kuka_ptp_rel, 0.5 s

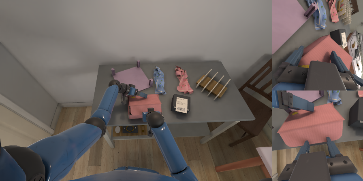R joints -30 -6 110 -11 -73 20, 473 -32 127, 53 10 -84, 18 -98 0, 60. L joints -3 27 52 49 -69 -35, 633 32 94, 21 -72 -66, -47 -67 57, 94. Torso joints 775. Base. Camera 102 7 891, 58 6 -81, 11 -99 0

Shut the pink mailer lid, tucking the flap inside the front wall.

R: PTP_REL {A1 1.34, A2 3.06, A3 -7.25, A4 0.45, A5 4.36, A6 -0.54}
L: PTP_REL {A1 -0.42, A2 -0.51, A3 1.07, A4 -1.00, A5 0.44, A6 -0.14}
L: GRIP(93.9)
